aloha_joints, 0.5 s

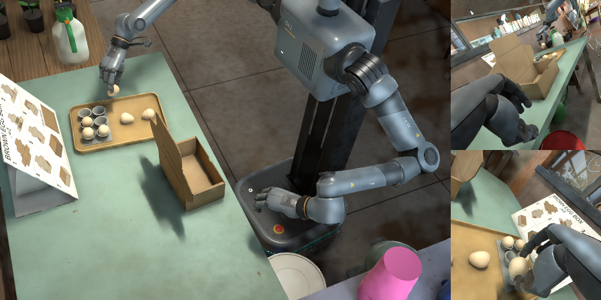R joints 43 84 -56 94 119 -27 -42, 633 -365 905, 24 11 -96, 74 62 26, 17, tips 17 23 123, 26 69 125, 6 44 67, -13 41 60. L joints -23 49 20 123 102 -68 -44, 407 315 891, 6 -38 -92, -62 71 -33, 31, tips 17 -23 124, 26 -71 125, 6 -70 124, -15 -71 121. Torso joints 643. Base. Camera 962 914 2080, -35 -54 -76, -87 49 4
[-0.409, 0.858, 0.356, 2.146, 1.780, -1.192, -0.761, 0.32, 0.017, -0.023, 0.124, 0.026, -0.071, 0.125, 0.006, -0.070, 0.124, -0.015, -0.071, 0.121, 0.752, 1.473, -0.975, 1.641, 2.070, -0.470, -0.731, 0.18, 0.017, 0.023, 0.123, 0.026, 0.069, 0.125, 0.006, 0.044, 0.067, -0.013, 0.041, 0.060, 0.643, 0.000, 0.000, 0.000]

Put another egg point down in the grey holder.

[-0.409, 0.859, 0.358, 2.147, 1.782, -1.193, -0.759, 0.32, 0.017, -0.024, 0.123, 0.026, -0.071, 0.125, 0.006, -0.071, 0.124, -0.015, -0.071, 0.121, 0.904, 1.377, -1.093, 1.459, 2.075, -0.557, -0.388, 0.03, 0.018, 0.027, 0.123, 0.026, 0.065, 0.124, 0.006, 0.044, 0.067, -0.013, 0.041, 0.060, 0.641, 0.000, 0.000, 0.000]
